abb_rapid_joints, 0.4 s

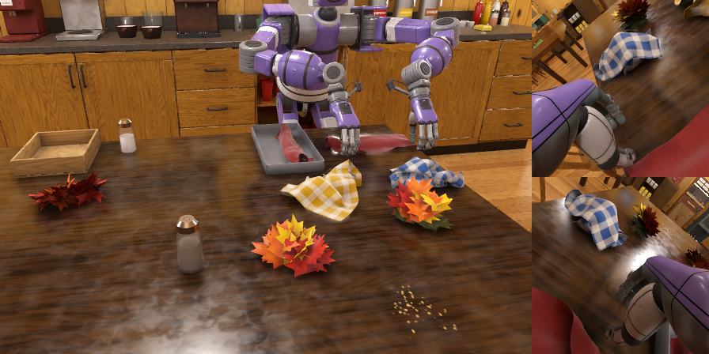R joints 115 31 -90 87 49 -64 62, 653 -86 786, 0 0 -100, 100 5 0, 39, tips 15 20 124, 21 74 126, 4 74 125, -13 75 122. L joints 129 37 -111 90 57 -51 67, 648 144 784, 0 0 -100, -100 5 0, 39, tips 15 -20 124, 21 -74 126, 4 -74 125, -13 -74 122. Torso joints 295. Base. Camera 1755 -535 1258, -88 16 -44, 18 98 0
T_ROB_R: MoveAbsJ [115.1,31.0,-90.4,86.9,49.4,-64.0,62.4], vmax, fine, tool0;
T_ROB_R: g_MoveTo 39.4;
T_ROB_R: Set_thumb [15.0,19.8,124.4];
T_ROB_R: Set_index [20.7,74.1,125.7];
T_ROB_R: Set_middle [3.6,74.4,125.0];
T_ROB_R: Set_ring [-12.5,74.7,121.7];
T_ROB_L: MoveAbsJ [128.6,37.4,-110.9,90.3,57.5,-51.2,66.9], vmax, fine, tool0;
T_ROB_L: g_MoveTo 39.5;
T_ROB_L: Set_thumb [14.8,-19.6,124.1];
T_ROB_L: Set_index [20.7,-73.8,125.6];
T_ROB_L: Set_middle [3.6,-74.3,124.9];
T_ROB_L: Set_ring [-12.8,-74.4,121.6];
Set_torso [295.0];
Set_base [0.0,0.0,0.0];

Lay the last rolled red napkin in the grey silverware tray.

T_ROB_R: MoveAbsJ [116.0,34.0,-89.5,93.1,49.2,-67.6,65.2], vmax, fine, tool0;
T_ROB_R: g_MoveTo 69.2;
T_ROB_R: Set_thumb [14.9,3.9,124.4];
T_ROB_R: Set_index [20.7,88.9,125.7];
T_ROB_R: Set_middle [3.6,89.3,125.1];
T_ROB_R: Set_ring [-12.5,89.5,121.7];
T_ROB_L: MoveAbsJ [130.6,39.5,-110.1,95.8,56.7,-55.1,69.6], vmax, fine, tool0;
T_ROB_L: g_MoveTo 69.3;
T_ROB_L: Set_thumb [14.8,-4.4,124.1];
T_ROB_L: Set_index [20.7,-89.4,125.6];
T_ROB_L: Set_middle [3.6,-89.6,125.0];
T_ROB_L: Set_ring [-12.8,-90.0,121.7];
Set_base [0.0,-0.1,0.0];
